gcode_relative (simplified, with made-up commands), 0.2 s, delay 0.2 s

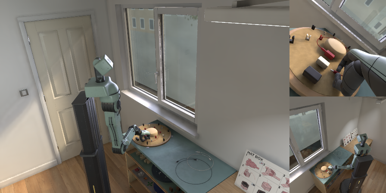R 269 473 22, 8 7 -99, 75 65 11, 0, tips 22 43 128, 25 66 131, 8 53 78, -13 50 69. Base. Camera 434 -1442 1381, -7 91 -41, 100 5 -6

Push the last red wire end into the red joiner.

G91 G1 X2.6 Y-2.9 Z4.3 A-0.8 B-1.7 C4.3 S0.3
M100 (thumb) 1.1 9.2 -5.1
M100 (index) 2.0 -8.1 -5.0
M100 (middle) 0.0 0.0 -1.9
M100 (ring) 0.0 1.0 -0.8
